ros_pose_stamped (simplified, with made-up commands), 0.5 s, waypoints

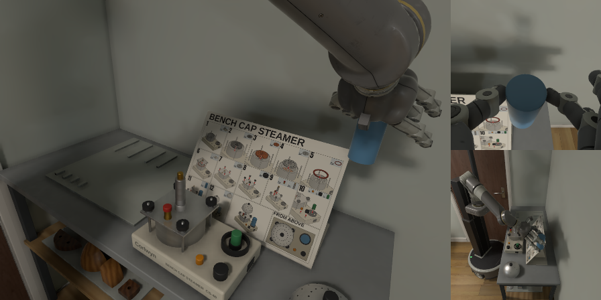R 830 -240 1173, 79 30 -54, 38 -92 5, 49, tips 0 -37 175, 30 94 177, 0 35 177, -30 95 176. Base. Camera 282 -511 1342, 51 73 -45, 84 -54 7
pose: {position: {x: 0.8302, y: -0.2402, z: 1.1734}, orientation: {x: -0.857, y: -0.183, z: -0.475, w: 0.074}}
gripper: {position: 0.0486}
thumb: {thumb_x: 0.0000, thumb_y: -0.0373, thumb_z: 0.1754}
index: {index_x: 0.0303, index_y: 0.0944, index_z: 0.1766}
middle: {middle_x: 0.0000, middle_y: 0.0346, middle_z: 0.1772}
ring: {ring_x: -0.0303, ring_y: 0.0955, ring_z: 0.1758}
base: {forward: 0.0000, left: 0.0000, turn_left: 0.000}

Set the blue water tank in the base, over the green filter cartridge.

pose: {position: {x: 0.6762, y: -0.1846, z: 1.1743}, orientation: {x: -0.844, y: -0.238, z: -0.468, w: 0.111}}
gripper: {position: 0.0336}
thumb: {thumb_x: 0.0000, thumb_y: -0.0117, thumb_z: 0.1678}
index: {index_x: 0.0303, index_y: 0.0943, index_z: 0.1767}
middle: {middle_x: 0.0000, middle_y: -0.0029, middle_z: 0.1636}
ring: {ring_x: -0.0303, ring_y: 0.0956, ring_z: 0.1758}
